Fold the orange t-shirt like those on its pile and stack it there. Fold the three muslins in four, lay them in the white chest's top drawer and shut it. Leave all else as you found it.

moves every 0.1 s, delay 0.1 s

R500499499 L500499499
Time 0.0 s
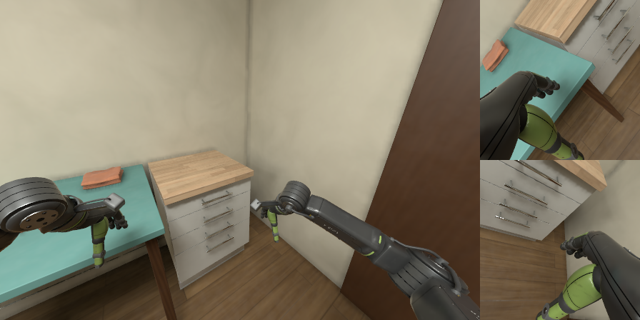C521 R526608368500600500478500598096t515488623i521606624m504606625r487607622l472604602e595587308 L416586331500600500521500402096t515512623i521394624m504394625r487393622l472396602e373568255 E488521

E510501
E534505
E567510
E599515
E620518
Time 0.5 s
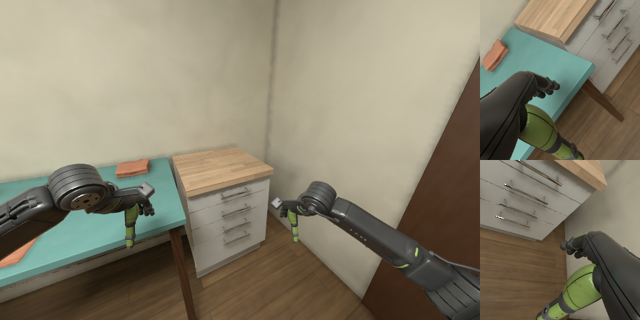C523 R550608361500600500496500600096t515488623i521606624m504606625r487607622l472604602e607586290 L435585344500600500504500400096t515512623i521394624m504394625r487393622l472396602e379567277 E498523

E626518
E614516
E587513
E552508
hold
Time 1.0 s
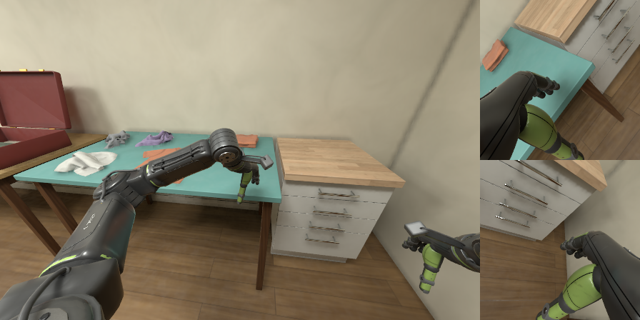C528 R615606310500600500553500585096t515488623i521606624m504606625r487607622l472604602e623584220 L511584361500600500447500415096t515512623i521394624m504394625r487393622l472396602e427565337 E532528

hold
hold
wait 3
R500498499 L500498499
R500495499e500496500 L500495499e500496500
R500490499e500491500 L500490499e500491500
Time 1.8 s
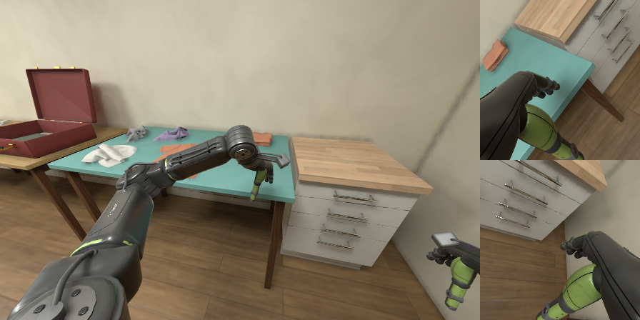C528 R619606304500600500557500582096t515488623i521606624m504606625r487607622l472604602e622584213 L518583360500600500442500418096t515512623i521394624m504394625r487393622l472396602e433565340 E535528

R500484499e500485500 L499484499e500485500
R500479499e500481501 L499479499e500481500
R499474499e500478502 L500474499e502479501
R499473500e500477502 L500473499e502478501
R500477500e500478501 L500477499e500478500
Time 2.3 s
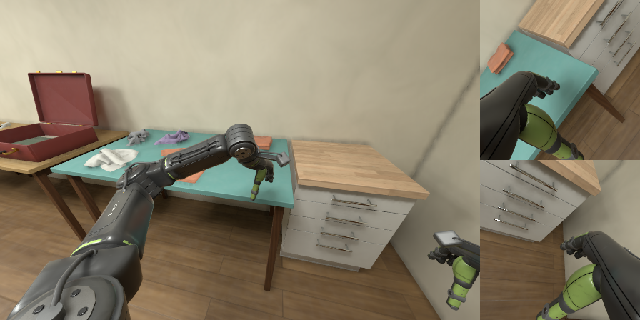C528 R620604304500600500557500582096t515488623i521606624m504606625r487607622l472604602e622584213 L518582360500600500442500418096t515512623i521394624m504394625r487393622l472396602e433565341 E535528

R500479499e500479500 L499479500e499479500
R499479499e500480500 L499479499e500480500
R499478499e500480500 L499478499e500480500
R500478499e500480500 L500479499e500480500
R500479499e500480500 L500479499e500480500
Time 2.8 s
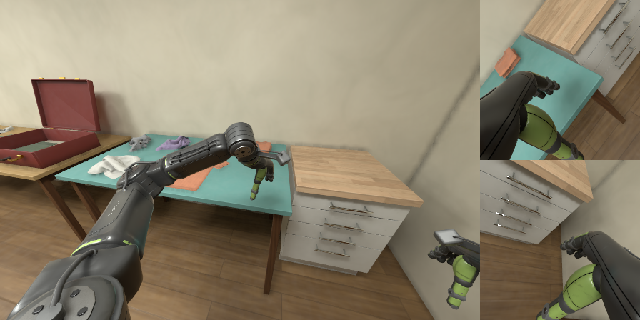C528 R619604304500600500557500582096t515488623i521606624m504606625r487607622l472604602e622583214 L518582360500600500442500418096t515512623i521394624m504394625r487393622l472396602e433565340 E535528

R500479499e500480500 L500479499e500480500
R499480499e500480500 L499479499e500480500
R499479499e500480500 L499479499e500481500
R500479499e500480500 L499479499e500481500
R500478499e500480500 L500479499e501480500
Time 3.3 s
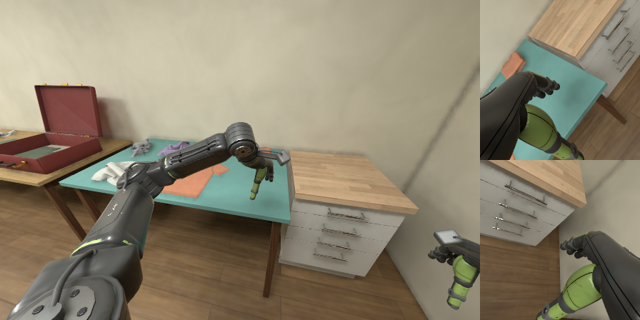C528 R619604304500600500557500582096t515488623i521606624m504606625r487607622l472604602e622583213 L518582360500600500442500418096t515512623i521394624m504394625r487393622l472396602e433565340 E535528

R500479499e500480500 L500479499e500480500
R499482499e499481500 L500482499e500481500
R499488499e499485499 L499487499e498485499
R499494499 Le499493499
Re500499500 Le500498500
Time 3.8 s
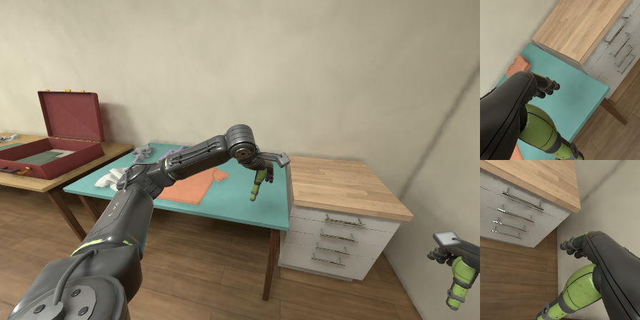C528 R619606304500600500557500582096t515488623i521606624m504606625r487607622l472604602e622584213 L518583360500600500442500418096t515512623i521394624m504394625r487393622l472396602e432565340 E535528

hold
hold
hold
hold
E514504
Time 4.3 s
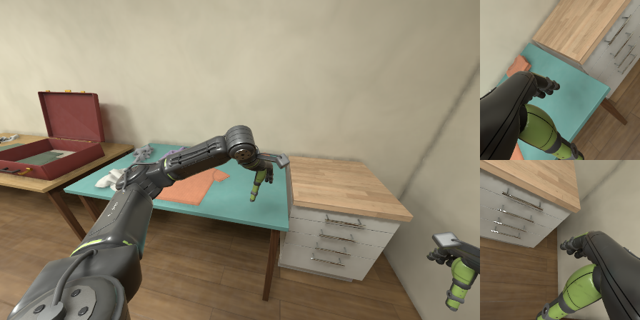C528 R619606304500600500557500582096t515488623i521606624m504606625r487607622l472604602e622584213 L518583360500600500442500418096t515512623i521394624m504394625r487393622l472396602e432565340 E535528

E541512
E574522
E601530
E614534
E609533
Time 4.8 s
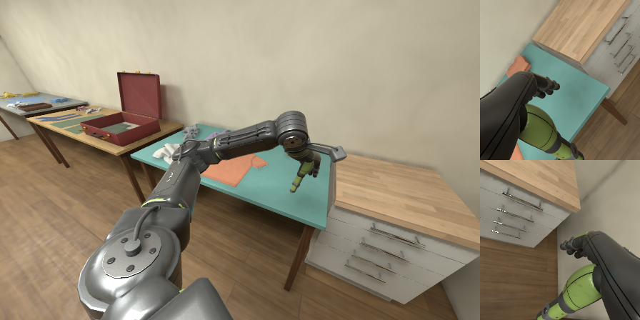C534 R637604262500600500580500559096t515488623i521606624m504606625r487607622l472604602e610582175 L558582348500600500419500441096t515512623i521394624m504394625r487393622l472396602e471563356 E554534

E587526
E553516
hold
hold
hold
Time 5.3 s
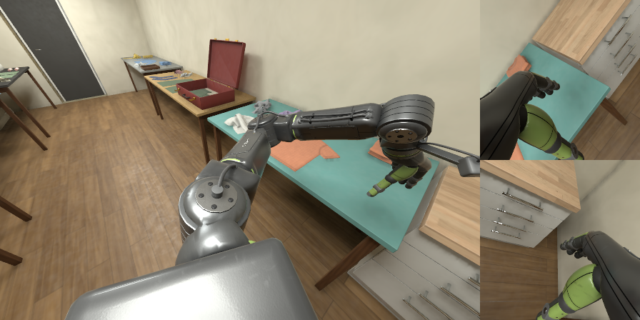C540 R639602212500600500596500526096t515488623i521606624m504606625r487607622l472604602e582580140 L597579320500600500403500474096t515512623i521394624m504394625r487393622l472396602e518561359 E575540

hold
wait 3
B502504502
B504511504
B507518507
L499500504 B509524510
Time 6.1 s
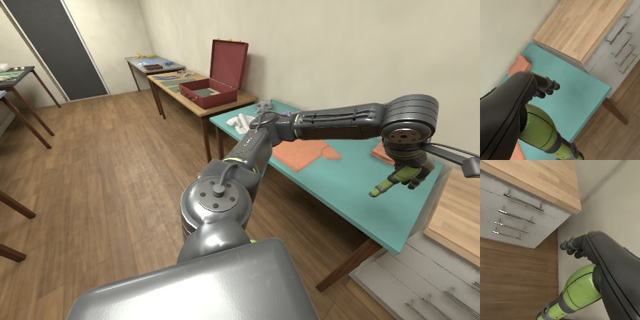C540 R639602211500600501597500526096t515488623i521606624m504606625r487607622l472604602e582580141 L597579320500600500403500475096t515512623i521394624m504394625r487393622l472396602e519561361 E575540

B511531513
B514537515
B516543517
B518548519
B519552521
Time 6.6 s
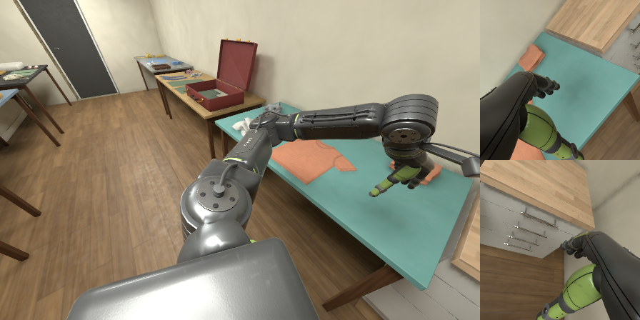C540 R639602211500600500597500526096t515488623i521606624m504606625r487607622l472604602e582580141 L597579320500600500403500475096t515512623i521394624m504394625r487393622l472396602e519561360 E575540

B520556523
B521559525
B523563526
B523565526
B524565526
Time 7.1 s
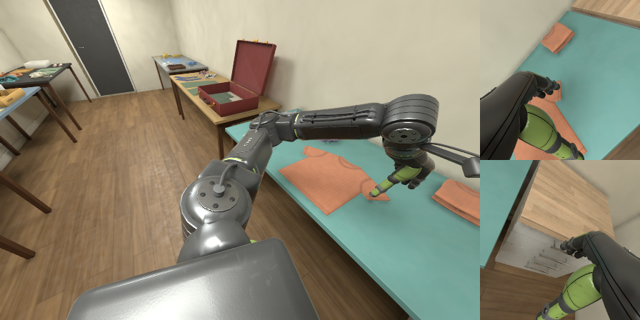C540 R639602211500600500597500526096t515488623i521606624m504606625r487607622l472604602e582580140 L597579319500600500403500475096t515512623i521394624m504394625r487393622l472396602e519561360 E575540

B524566527
B524566527
B523565527
B523564526
B522560524
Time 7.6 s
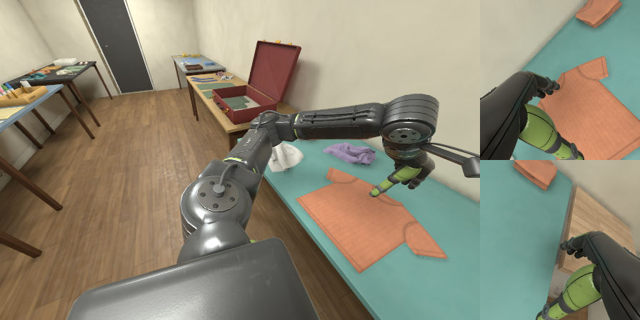C540 R638602211500600500597500526096t515488623i521606624m504606625r487607622l472604602e582580140 L597579319500600500403500475096t515512623i521394624m504394625r487393622l472396602e518561359 E575540

B521558523
B519553522
B518549520
B516544518
B514538516
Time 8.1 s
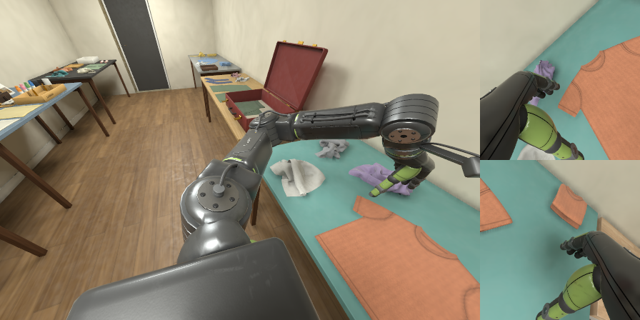C540 R638602211500600500597500526096t515488623i521606624m504606625r487607622l472604602e582580139 L597579319500600500403500475096t515512623i521394624m504394625r487393622l472396602e518561358 E575540

B512532513
B510526510
B507519508
B505512505
B502506502
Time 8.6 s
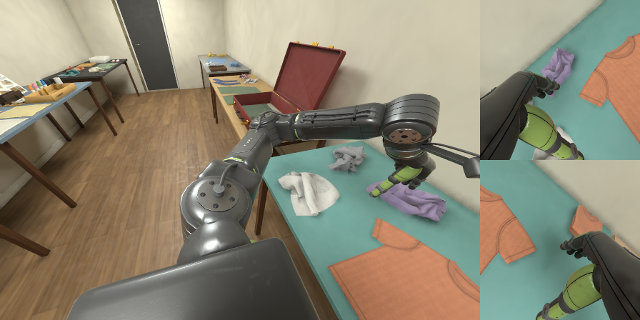C540 R638602210500600500597500526096t515488623i521606624m504606625r487607622l472604602e582580138 L597579319500600500403500475096t515512623i521394624m504394625r487393622l472396602e519561358 E575540

hold
hold
hold
hold
hold
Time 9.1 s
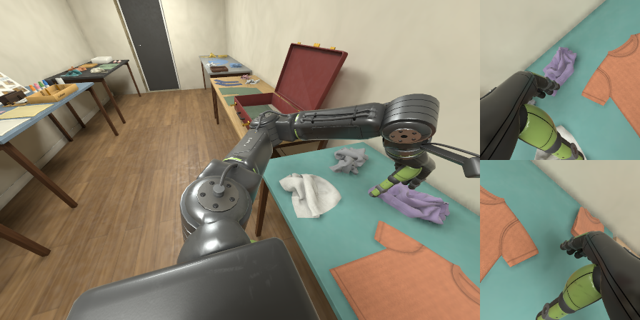C540 R639602211500600500597500526096t515488623i521606624m504606625r487607622l472604602e582580140 L597579319500600500403500475096t515512623i521394624m504394625r487393622l472396602e519561360 E575540

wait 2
R499499499
hold
E499500
E488501
E465504
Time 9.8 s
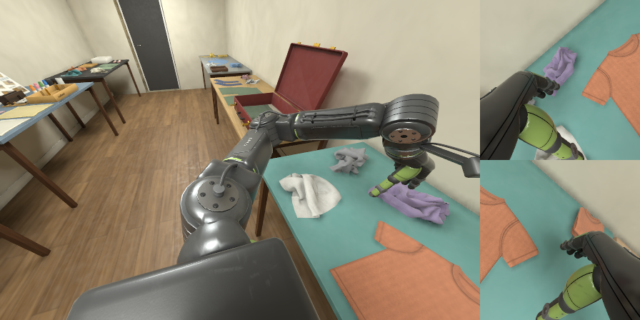C540 R639602211500600500597500526096t515488623i521606624m504606625r487607622l472604602e582580140 L597579319500600500403500475096t515512623i521394624m504394625r487393622l472396602e519561359 E575540

E434507
E403510
E376513
E357515
E349516
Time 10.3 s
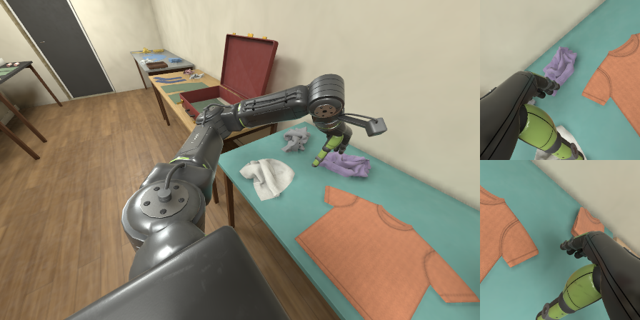C543 R637601264500600500580500560096t515488623i521606624m504606625r487607622l472604602e610579177 L558579349500600500419500441096t515512623i521394624m504394625r487393622l472396602e470560358 E553542

E352516
E365515
E388512
E419508
hold
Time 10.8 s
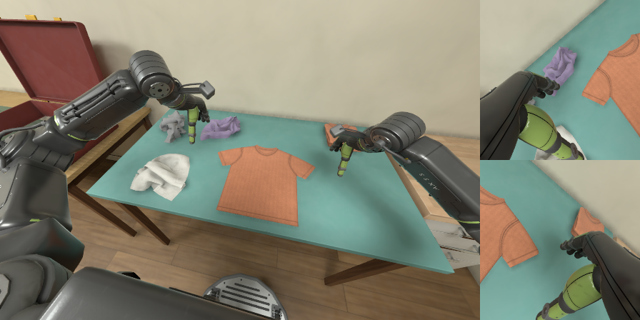C547 R575600351500600500516500599096t515488623i521606624m504606625r487607622l472604602e617578270 L460577358500600500483500401096t515512623i521394624m504394625r487393622l472396602e391559303 E509547

hold
hold
hold
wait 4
Lr500503501
Li501500500m501500500r500525500l501510505
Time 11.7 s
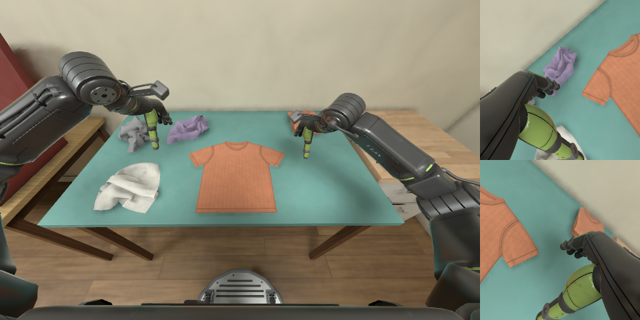C548 R556599362500600500500500600096t515488623i521606624m504606625r487607622l472604602e610578289 L440577350500600500499500400096t515512623i521394624m504394625r487393622l472396602e381559285 E500548

Li502500500m502500500r501555484l504540505
Lr502560458l507563484
Li502500500r503540445l506553457
Lr501514460l503527455
Lr501502483l500503473
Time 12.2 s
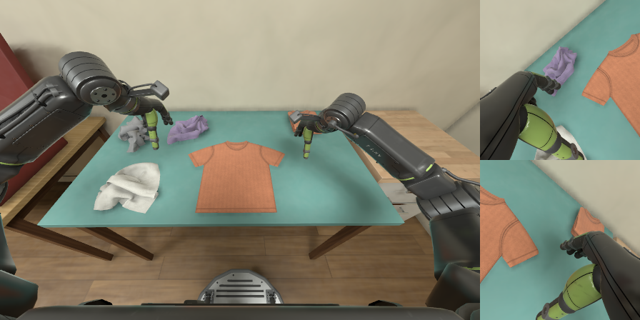C548 R556599362500600500500500600096t515488623i521606624m504606625r487607622l472604602e610578289 L440577350500600500499500400096t515512623i523395624m506394625r490460575l478462578e381559285 E500548

Lr500500496l501500493
Ll501500498
Rr500498500 Ll501500498
Ri501500500m501500500r500475500l501490505
Ri502500500m502500500r501445484l504460505
Rr502440459l507437484 Ll500500499
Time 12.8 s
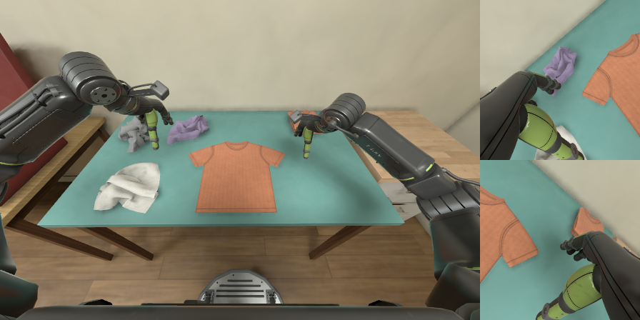C548 R556599362500600500500500600096t515488623i522605624m504606625r487592622l472599605e610578289 L440577350500600500499500400096t515512623i524395624m506394625r490460566l479461561e381559285 E500548

Ri502500500r503460446l506447457
Rr501486460l503473455
Rr501498482l500497473
Rr500500495l501500493
R498499498t500506501i500491501m500493500l501501496 L500500500t500494501i500509501m500507500l500499499
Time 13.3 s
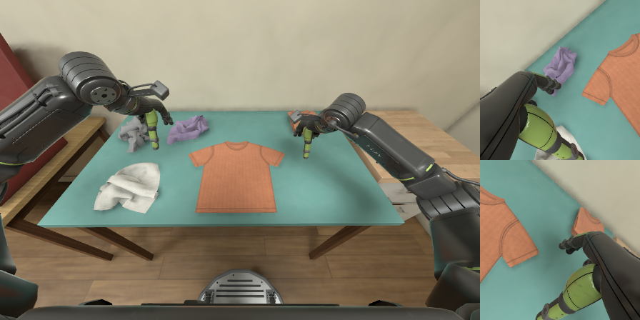C548 R556599362500600500500500600096t515488623i524605624m506606625r490540567l478538564e610578289 L440577350500600500499500400096t515512623i524395624m506394625r490460566l479462560e381559285 E500548

R490501493500499500500t500512501i500485501m500488500 L501503504500499500500t500488501i500515501m500512500
R481504488500497500500t500513501i500486501m500488500l500501497 L501507509500497500500t500488501i500514501m500512500
R472507483500496500500t500513500i500489500m500488500 L502511513500496500500t500487500i500511500m500512500
R465508480500496500500t500512500i500489500m500488500 L502515516500496500500t500488500i500511500m500512500
R462509479500496500500t500511500m500488500 L502517517500495500500t500488500m500512500
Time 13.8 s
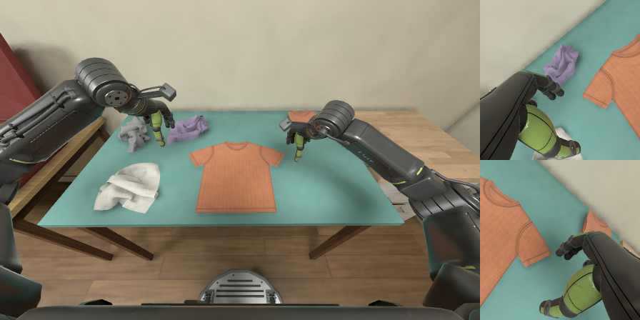C548 R546602356500600500496500600071t515503624i524588626m506591625r490540566l479539560e607579290 L441581355500600500504500400071t515497624i524412626m506409625r490460566l478461559e383560287 E500548

R462510480500496500500t500506500i500496500m501495500 L502517516500494500500t500493500i500502500m500503500r500500499
R462510480500496500500t499500500 L503517515501495500500t501482499i499507500m500507499r500500497l501500498
R462510481500497500500t500508500i500496500m500497500r500500499l500500499e476515511 L503518514501495501500t500495500i500503500m500503500r500500499l501500500
R462511481500497500500t500499500i500499500m500499500r500500501l501500500 L502519513500494501500t501486498i499510499m500510498r500500498l500500498
R462512482500497500500t501509499i500495499m500495499r500500499l500500499 L502519513500494500500t499507500i500497499m500499500r500500502l500500501
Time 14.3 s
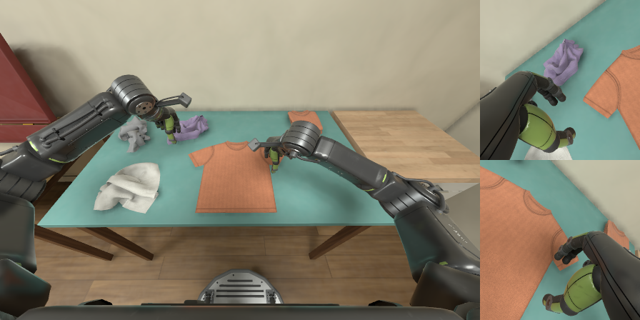C548 R525608346500600500489500599053t515513624i524580626m506582625r490540566l478539559e597585296 L442591364500600500514500401044t516480624i523422626m506420625r490460565l479461559e388565292 E500548

R462511483500498501500t500498500i500501500m500499500r500500501l500500501e476503513 L503519512501494500500i500496500
R461511483500498501500t500499500e476497515 L503520511501494500500
R462511485e475489518 L503521510500494500500
R462512485499499500500e473485519 L503521509500494500500
R462512486i500501500e470486517 L503521508501494500500
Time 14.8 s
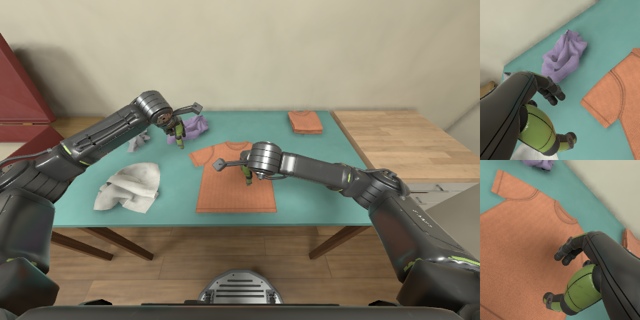C548 R503615337500600500486500599052t515513624i524580626m506580625r490540566l478539560e583586304 L444603371500600499525499403052t515486624i523419625m506419625r490460566l479461559e393569295 E500548

R462512486e467488515 L503522507501494500500
R462512487e465489513 L503523507500494501500
R462513487e464488511 L504524506500494501500
R462514488e462491508 L503525506501494500500
R462514488 L503526505501493500500
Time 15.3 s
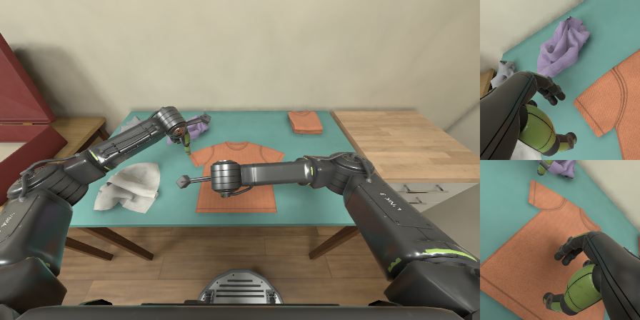C548 R482623330500600500485500599053t515513624i524581626m506581625r490540566l478539560e565579312 L445617376500600499536500407052t515487624i523419625m506419625r490460566l479461559e399575298 E500548

R462514489 L503526505500493500500
R464514490 L504525504500494500500
R472511492 L503520502501495501500
R481507494 L503513500501496501500e506503502
R491502497 L502505500
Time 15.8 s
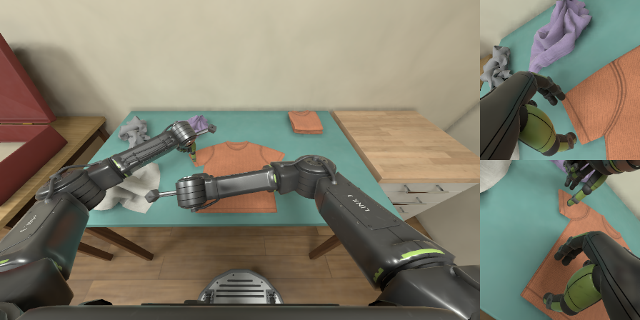C548 R463631326500600500485500599053t515513624i524581626m506581625r490540566l478539560e545581311 L446630378500600500547500412052t515487624i523419625m506419625r490460566l479461559e405582299 E500548

L501500500
hold
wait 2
R501499499
R502498499 L501497498
R502498498
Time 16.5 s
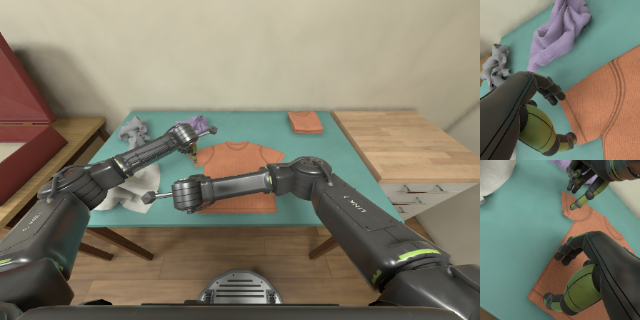C548 R462631326500600500485500599053t515513624i524581626m506581625r490540566l478539560e542581310 L446631379500600500548500412052t515487624i523419625m506419625r490460566l479461559e405582300 E500548

hold
hold
hold
R501503501500502500500 L500503502500499500500
R502508502501503500500 L499507504500498500500
R502510503501503500500 L499510505500498500500
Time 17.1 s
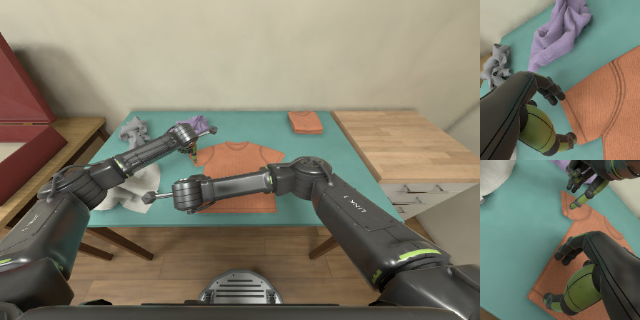C548 R462632326500600500486500599053t515513624i524581626m506581625r490540566l478539560e542581310 L446632379500600500548500412052t515487624i523419625m506419625r490460566l479461559e406582300 E500548

R502510503500504500500e498509496 L499510505500498500500
R502509503500504500500 L499509505500498500500
R502508502500503500500 L498508505500498500500
R501505501500502500500 L499505503
L501501500
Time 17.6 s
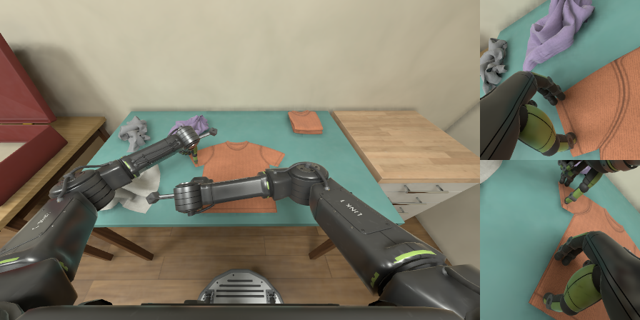C548 R463637328500600500493500600053t515513624i524581626m506581625r490540566l478539560e541585309 L445637382500600500552500414052t515487624i523419625m506419625r490460566l479461559e409584301 E500548

hold
Lm501500501
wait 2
R501500500 Li501501500
R501501500 L501500499
R501502499 L501501499
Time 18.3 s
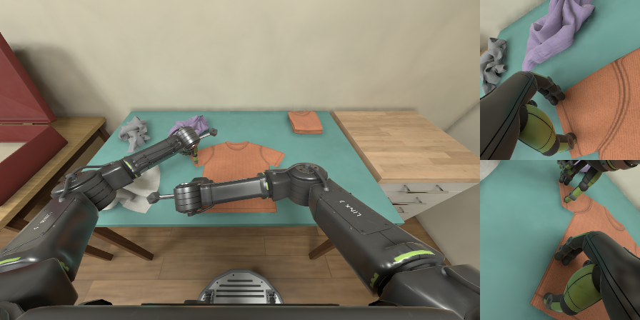C548 R463638328500600500494500600053t515513624i524581626m506581625r490540566l478539560e541585309 L445638383500600500552500415053t515487624i524419625m507419625r490460566l479461559e409584301 E500548

R501502499
R501502499 Li499500500
Rm500501500 L501502499
hold
R501502499
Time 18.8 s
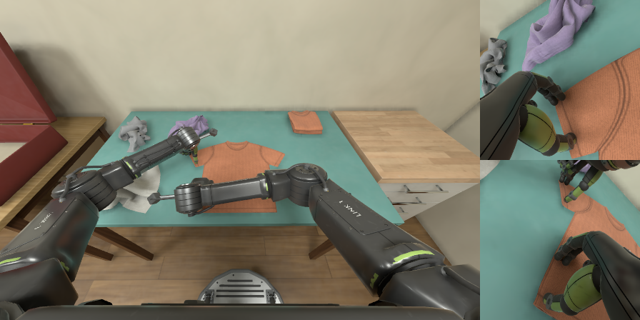C548 R462639328500600501494499600053t515513624i524581626m506580625r490540566l478539560e541585309 L445638383500600500552500415052t515487624i523419625m507419625r490460566l479461559e409584301 E500548

Lm500499500
hold
Rm500501501
Li500499500m499499501
hold
Lt501501501
Rm500502501 Li501500500
Ri500500499
Rt501500500 Lm500499501
L500503499
Lm501499501
Rt500505500i500495500m500496500 Lt500496500i500505500m500505500
Ri500495501m500495500 L501502498
Rt500505500 Li500505500m500505500
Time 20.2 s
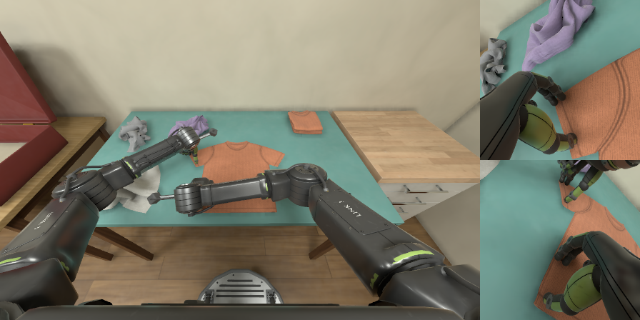C548 R462639328500600501494499600050t515514624i524579625m506579625r490540566l478539560e541585309 L445638383500600500552500414050t515487625i524421625m506421625r490460566l479461559e409584301 E500548

Rt500504500i500496500m500495500 Lt500495499i500505500m500505500
Rt500504500i500495500m500496500 Li500505500m500505500
Rt500504500i500495500m500496500 Lt500495500i500505500m500505500
Rt500504500i500496500m500496500 Lt500496500i500505500m500505500
Rt500504500i500495500m500496500 Lt500496500i500505500m500504500
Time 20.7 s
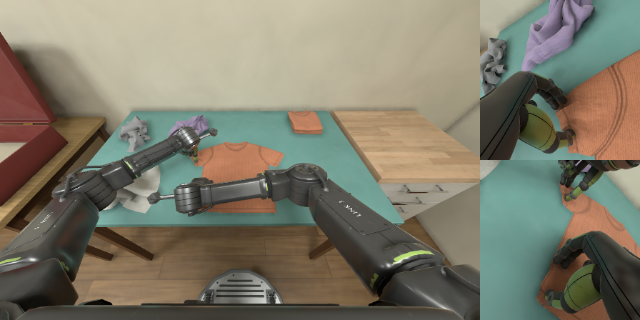C548 R462639328500600500494500600039t515518624i524572625m506573625r490540566l478539560e541585309 L445638383500600500552500414037t515481624i524428625m506429625r490460566l479461559e409584301 E500548

Rt500504500i500495500m500496500 Lt500495500i500505500m500504500
R502501499t500499500i500495500m500496500 Lt500495500i500505500m500504500
Ri500495500m500496500 Lt500495500i500505500m500504500
R501502499i500495500m500496500 Lt500495500i500505500m500504500
Rt500499500i500495500m500501500 Lt500494500i500505500m500504501
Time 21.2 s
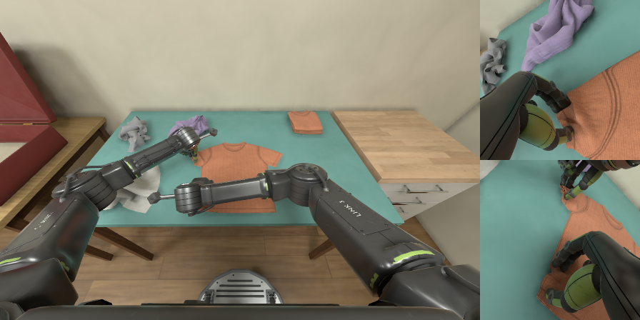C548 R462639328500600500494500600032t515520624i524565625m506568625r490540566l478539560e541585309 L445638383500600500552500414026t515476625i524436625m506435625r490460566l479461559e409584301 E500548

Ri500495500 Lt500494500i500505500m500504501
Ri500495500 Lt500494499i500505500m500504500
Ri500494500 Lt500493500i500505500m500505500
Ri500494500 Li500505500m500505500
Ri500493499 Lt500494500i500505500m500504500
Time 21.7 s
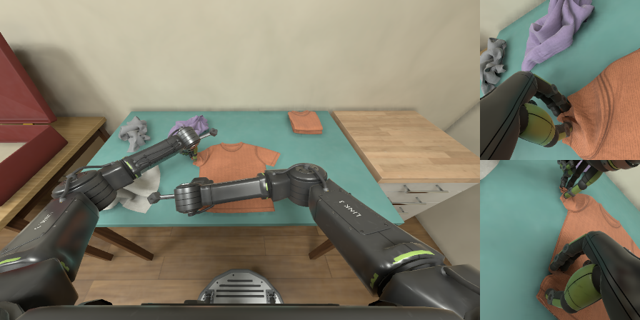C548 R462639329500600501494499600030t515519624i524559626m506569625r490540566l478539560e541585309 L445638383500600500552500414012t515470625i524443625m506442625r490460566l479461559e409584301 E500548

Ri500493499 Lt501493499i500505500m500505500
Ri499493499 Lt501492499i500505500m500505500
Ri499494500 Lt501492499i500505499m500505500
Ri499494499 Lt501497499i500505499m500505500
Rt501507499i499496498m500499500r500500499l501500499 L500501499m500505500
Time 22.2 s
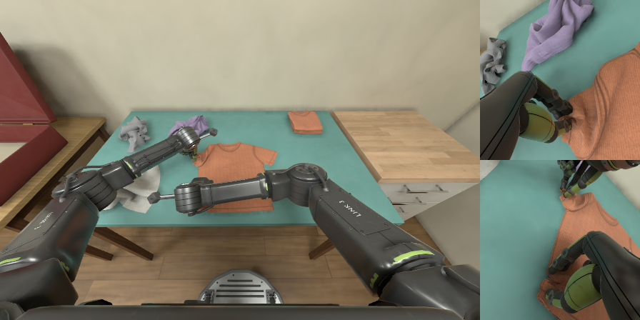C548 R462639329500600501494499600027t515519624i524553626m506569625r490540566l478539560e541585309 L445638383500600500552500414003t515467625i524450625m506448626r490460566l479461559e409584301 E500548

Rt502521496i497490496m500492498r500500497l501500498 Lt500495499m500504500
Rt503532490i496486493m500487495l501500497 L500502499t502481495i497505498m499505497r500500498l500500499
R502502498t503532488i496485493m499485494r500500497 Lt503468488i496510495m499510493r500500497l500500497
Rt503525490i495486494m499489496r500500497l501500497 Lt505459482i494515493m498515490
R501502498500500500500r500500497 L500501499500499500500t505461481r500500497l501499497
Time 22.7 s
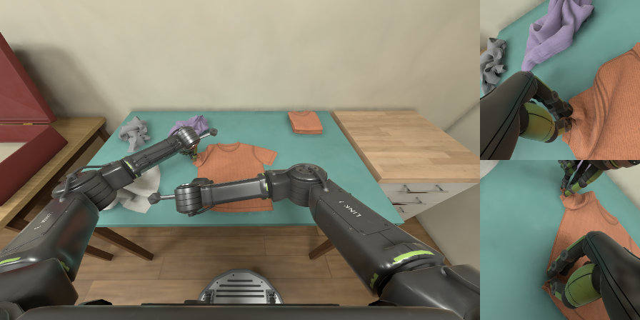C548 R462639328500600500494500600002t514536621i524547624m506558621r490540563l479539557e541586309 L445638383500600500552500414000t515466625i524452625m507450625r490460564l478461558e409584301 E500548

Rt505524490i495483492m500492498r500500497l500500498 Lr500500497l501499498
Rt505526490m500492498r500500497l500500498 L500502499t505461481i494514493l501499498
Rt505526489m500491497l500500498 Lm497516490r500500497l500500498
Rt505527488m500491496r500501497l500501498 Ll500500498
Rt505528488m500490496l500501498 Lr500499497l500500498
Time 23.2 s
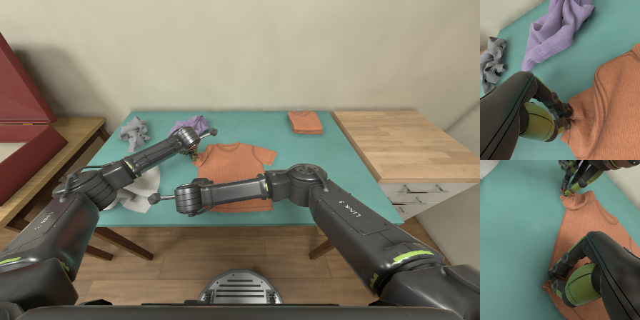C548 R462639328500600501494499600000t513536622i523547625m506555622r490540559l479539554e541586309 L445638383501600500552500415000t514465625i523453625m507450625r490460560l479460554e409584301 E500548

Rm499490496 Ll500499498
Rr500501499l500501499 Lr500499498l500499498
Rm499490495l500501499 Lr500499498
Rt506528487m500489495r499501499
Rr499501499l500501499 Lr499499499
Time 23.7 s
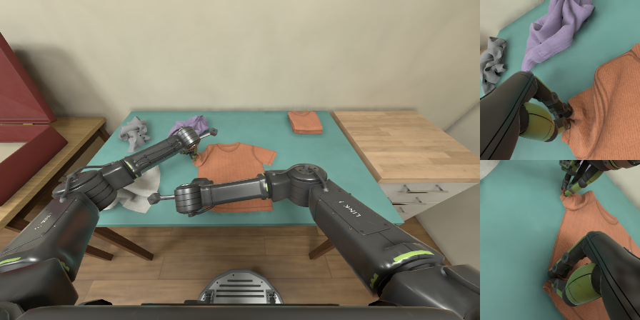C548 R462639328500600501494499600000t513536622i523547625m506555623r490541557l478541552e541586309 L445638383501600500552500415000t514465625i523453625m507450625r490459557l478459552e409584301 E500548

Lr499499499
Rt506529487r500502499 Lr499498499
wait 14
R502499499500500501500 L500497499499502501500
R502496499499500502500 L500491500499504502500
R503493499499500503500 L502485501499506503500
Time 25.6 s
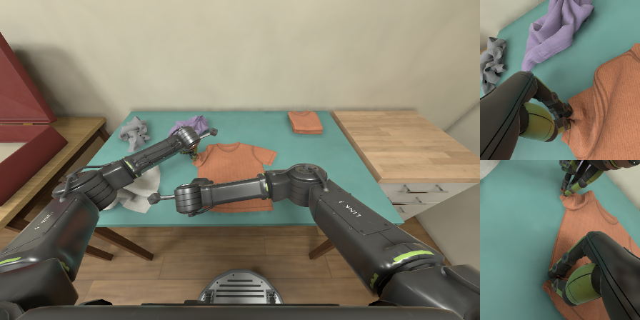C548 R462639328499600501494499600000t512537623i523546624m508554623r490543556l478542551e541586309 L445638383500600499551499414000t513465625i523453625m507450625r489457556l478459551e409584301 E500548

R503489498500500504500i497492495m497487493 L505480500499507504500
R504488498500500504500 L506479500498507504500
R505489499500500504500m498486493 L506480500498507504500
R505490499499500505500 L508481501498507504500
R505491499499500505500 L510481501498507505500
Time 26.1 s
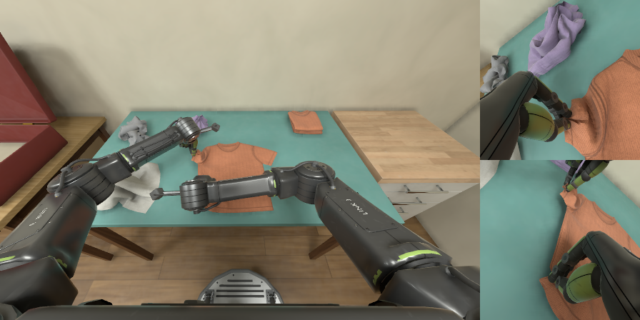C548 R464634328493600500494500600000t511543621i521540622m505556624r490543556l478542551e546584310 L447629383493600497540500408000t514465625i523453625m507450625r489457556l478459551e409580303 E500548

R506491500500500505500t507522489 L512482501499506505500
R507491500500500505500 L514483500499506505500
R508492499500500505500 L515484500498506505500
R508493499500500505500 L516486501498506505500
R508494500500500505500 L517488501499505505500
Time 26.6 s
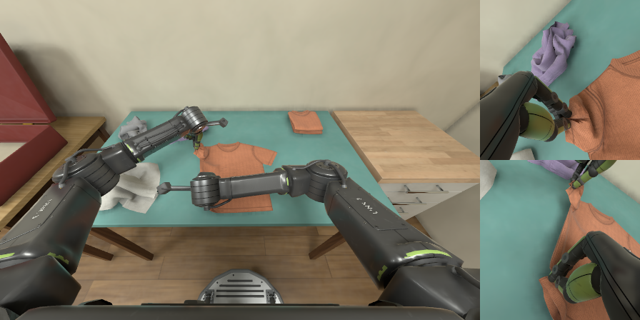C548 R467630328483599499494500600000t512543621i521541622m506557625r490543556l478542551e553584310 L453620384483598495529500404000t514464625i523453625m507450625r489457556l478459551e414575307 E500548

R509495500499500505500 L517490501499505504500
R510495499499500505500 L518491500499505504500e514490508
R510496499500500505500 L519491500499505504500e516491508
R510496500500500504500 L519492501499504504500
R510496500500500504500 L520494501500504504500
